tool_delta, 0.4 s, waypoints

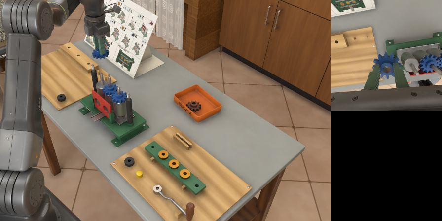R -245 758 1159, 0 100 0, 61 0 -80, 27. Base. Camera 994, 1 68 73, 100 -1 0

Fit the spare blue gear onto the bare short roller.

R457576501500500491474 B500500500
